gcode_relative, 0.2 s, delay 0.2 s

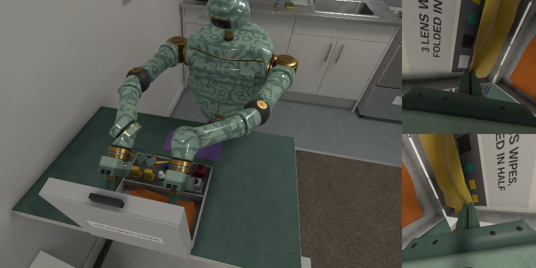R 856 -119 172, 80 11 -58, 58 8 81, 2. L 833 66 171, 81 12 -58, -57 -8 -82, 2. Base. Camera 1121 257 798, -68 -25 -69, -36 93 1

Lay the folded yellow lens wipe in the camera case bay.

T1 G91 G1 X-10.2 Y-1.3 Z-14.3 A-0.5 B2.5 C0.5 S0.0
T2 G91 G1 X-10.2 Y-1.6 Z-14.3 A-0.4 B2.5 C0.0 S0.3
